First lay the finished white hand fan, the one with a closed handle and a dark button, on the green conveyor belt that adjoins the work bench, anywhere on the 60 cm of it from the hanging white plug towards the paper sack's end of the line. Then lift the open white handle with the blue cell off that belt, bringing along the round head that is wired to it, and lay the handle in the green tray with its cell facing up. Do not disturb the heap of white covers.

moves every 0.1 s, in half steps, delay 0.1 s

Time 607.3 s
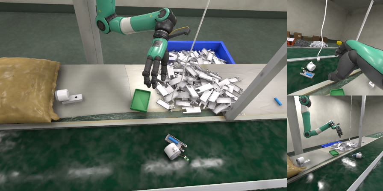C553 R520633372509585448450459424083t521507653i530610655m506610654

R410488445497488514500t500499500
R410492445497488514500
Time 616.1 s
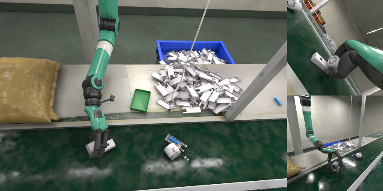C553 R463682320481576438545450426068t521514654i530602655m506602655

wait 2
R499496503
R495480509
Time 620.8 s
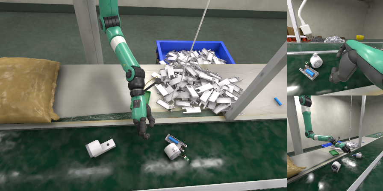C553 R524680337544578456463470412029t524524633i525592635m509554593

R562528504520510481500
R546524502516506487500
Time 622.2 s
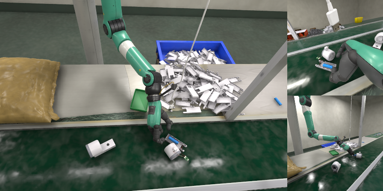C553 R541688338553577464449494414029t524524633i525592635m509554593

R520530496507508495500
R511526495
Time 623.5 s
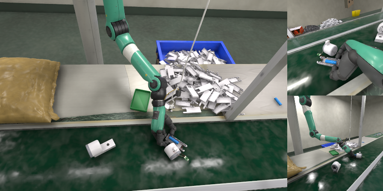C553 R545695337554576464445499417016t525532634i525583636m509554593

Rt500509495i502487493
R498502501i502488495m500500496
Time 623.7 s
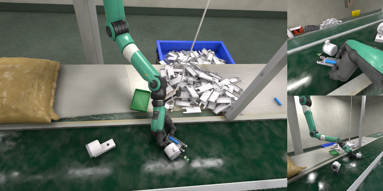C553 R545695337553576464445499417016t525532633i526582635m509554590

Rt500512496i502485495m500500496
Rm500500496
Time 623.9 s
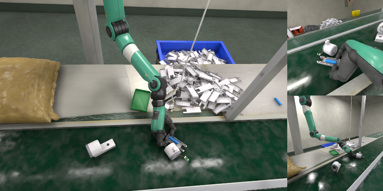C553 R545695337553576464445499417016t526532633i526582635m509554588

Rm500500496
Rm500500496
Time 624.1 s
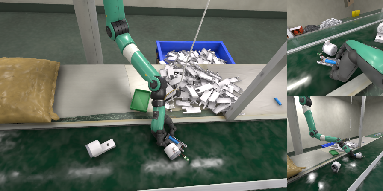C553 R545695337553576464445499417015t526532633i526582635m509554585

hold
Rm500500496
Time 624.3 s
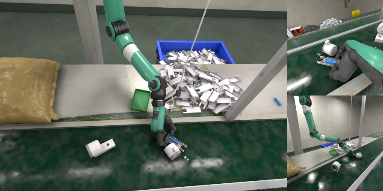C553 R545695337553576464445499417015t526532633i526582635m509554583

R498500501t500515494i503483492m500501497
R490490506500496500500t500516493i503482491
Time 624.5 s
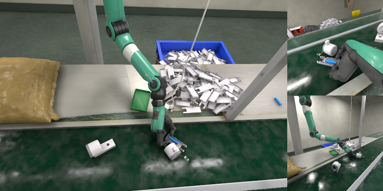C553 R545695337553577464445499417015t526532633i526582636m509554581

R479476511500492500500t500517493i503481491m500501498
R468458516499490498500t500513495i503484493
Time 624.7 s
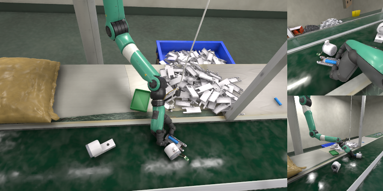C553 R543694338554577465446499416016t525532633i526582636m509555579

R457444516500488500500t500509497i502488495m500501498
R454426509502484504500t500507497i502489496
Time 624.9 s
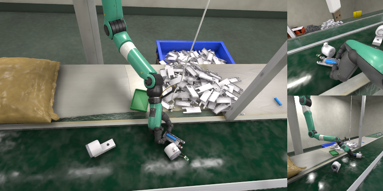C553 R539689340555576467450499414016t525532633i526582636m509556578

R453412496503480507500t500509496i502488495
R458404483504480509500t501511496i503486494m500500501
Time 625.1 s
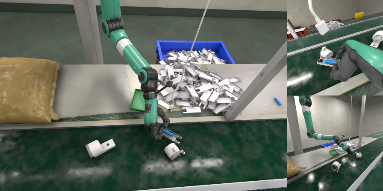C553 R534680341556578471455499411016t525532633i526582636m509556577

R466402475505482513500t501513495i503484493
R477410475506486515500t501515494i503482492
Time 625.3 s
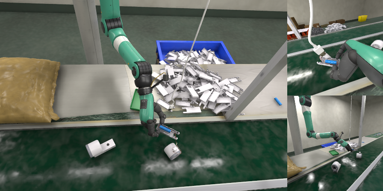C553 R529670339555580477462499408016t525532633i526582636m509556578

R484420478505490513500t501517493i503481490
R489436485504492509500
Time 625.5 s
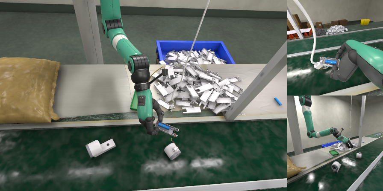C553 R527661337551584481467499406016t525532633i526582636m509556578

R492450490502494506500
R496460495502496504500t501513495i503484493
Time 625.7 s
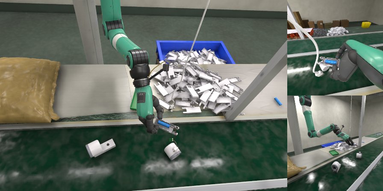C553 R526654336549585483469499405016t525532633i526582636m509556578

R498462496502498504500t500509497i502488495m500500499
R497464497502500504500t501506497i502490496
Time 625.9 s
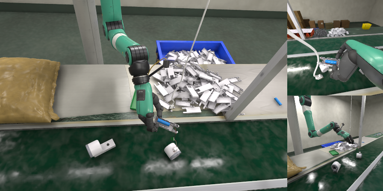C553 R525650335548586484470499404016t525532633i526582636m509556578

R497462497502500504500
R497464499
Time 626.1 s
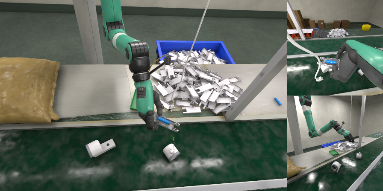C553 R525646335547587485470499405016t525532633i526582636m509556578

R498464501501500502500
R496464502501500502500
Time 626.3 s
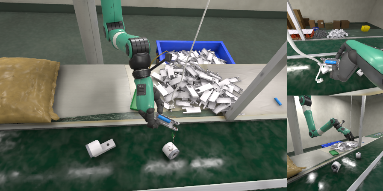C553 R524642335547587485470499405016t525532633i526582636m509556577

R496462502501500502500
R496464502502502504500
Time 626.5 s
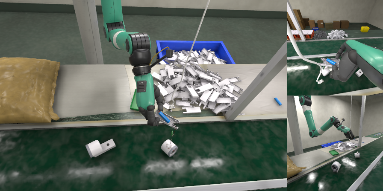C553 R524638335546587485470499405016t525532633i526582636m509556577

R497464503
R497464503501504502500t500508497i502488495m500500501
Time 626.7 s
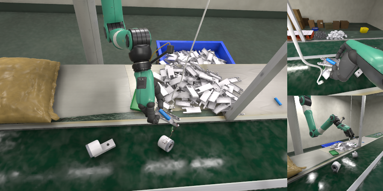C553 R524634335545588485469499405016t525532633i526582636m509556577

R496464506501506502500t500510496i502487494
R494460507501506502500t500512495i502485493
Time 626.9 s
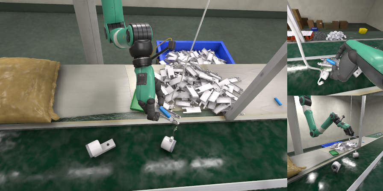C553 R523630336544588484468499405016t525532633i526582636m509556578

R492458508501508502500t500508497i502488495
R494464507503508501500t500507497i502489495
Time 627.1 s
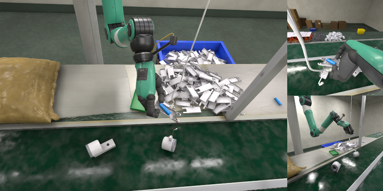C553 R522626337543589483465499406016t525532633i526582636m509556578

R494474507503508501500t500509496i502487494
R498484505t500511496i502486494
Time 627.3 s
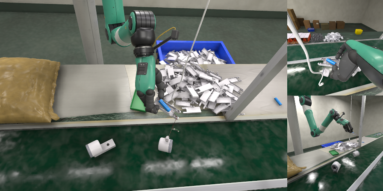C553 R522622337542589482462500407016t525532633i526582636m509556578

R499494503t501513495i503484493
Rt501515494i503482491
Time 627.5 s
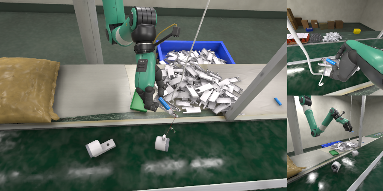C553 R521621338542589482461500408016t525532633i526582636m509556578

Rt502517493i504481490
hold
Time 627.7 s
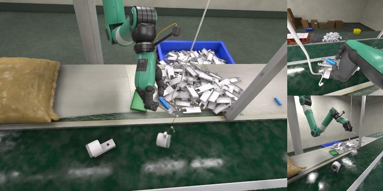C553 R521621338542589482461500408016t525532633i526582636m509556578

hold
hold
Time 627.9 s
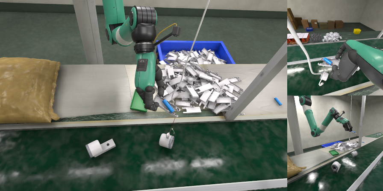C553 R521621338542589482461500408016t525533633i527582636m509556578

hold
hold
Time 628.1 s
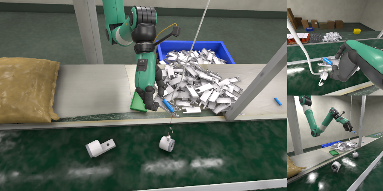C553 R521621338542589482461500408016t525533633i527582636m509556578

hold
hold
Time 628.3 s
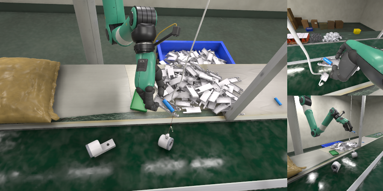C553 R521621338542589482461500408016t525533633i527582636m509556578

hold
hold
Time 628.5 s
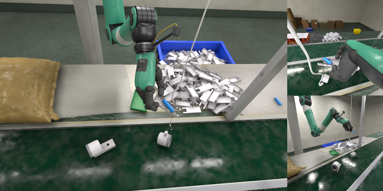C553 R521621338542589482461500408016t525533633i527582636m509556578

hold
hold
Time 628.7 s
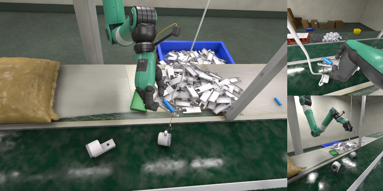C553 R521621338542589482461500408016t525533633i527582636m509556578

hold
hold
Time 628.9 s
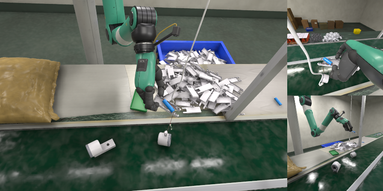C553 R521621338542589482461500408016t525533633i527582636m509556578

hold
hold
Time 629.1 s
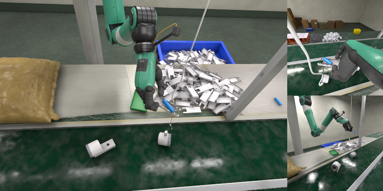C553 R521621338542589482461500408016t525533633i527582636m509556578

hold
hold
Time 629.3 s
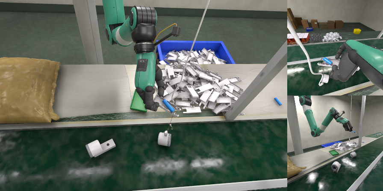C553 R521621338542589482461500408016t525533633i527582636m509556578

hold
hold
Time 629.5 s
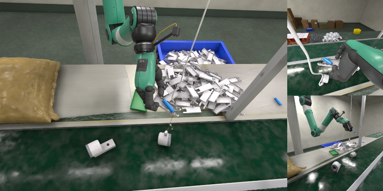C553 R521621338542589482461500408016t525533633i527582636m509556578

hold
hold
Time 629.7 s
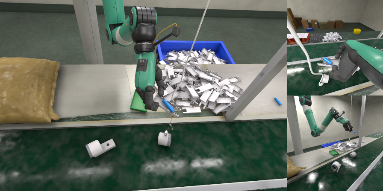C553 R521621338542589482461500408016t525533633i527582636m509556578

hold
hold
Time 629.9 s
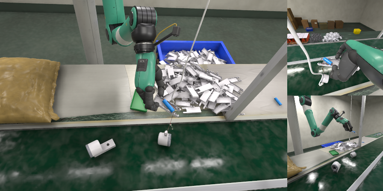C553 R521621338542589482461500408016t525533633i527582636m509556578

hold
hold
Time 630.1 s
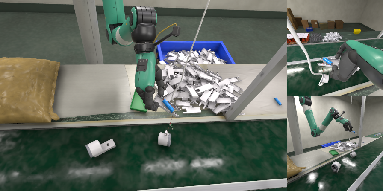C553 R521621338542589482461500408016t525533633i527582636m509556578

R498498501499502498500
R492494508498506496500
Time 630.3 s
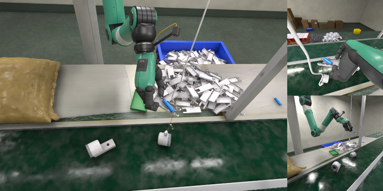C553 R521621338542589482461500408016t525533633i527582636m509556578

R485488517496512495500
R480480526495518493500
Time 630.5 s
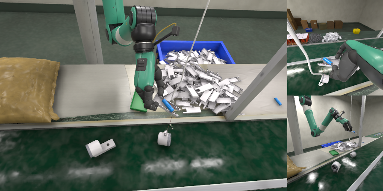C553 R520620339543588480458500409016t525533633i527582636m509556578

R476476532494524492500
R477474538494530490500
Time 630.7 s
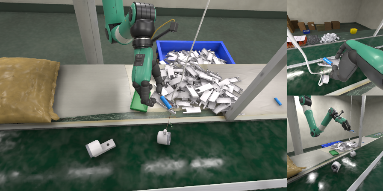C553 R518618342543587475451499413016t525533633i527582636m509556578

R478476542493534488500
R476482542492536490500
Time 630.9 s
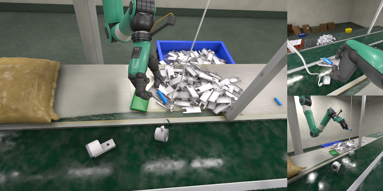C553 R515615346543584467441499419016t525533633i527582636m509556578

R472490546494536492500
R467496551495536493500
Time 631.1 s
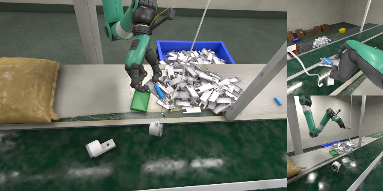C553 R512613350541581458430499428016t525533633i527582636m509556578

R461498553496536495500
R459498558497536499500
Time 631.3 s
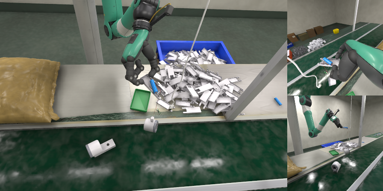C553 R508613356537579451421499439016t525533633i527582636m509556578

R456498566498538501500
R454500571500538500500
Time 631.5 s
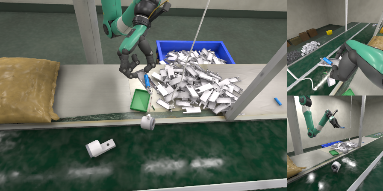C553 R503612362531578445413499450016t525533633i527582636m509556578

R449508575501536502500
R445526575501534502500t503517493
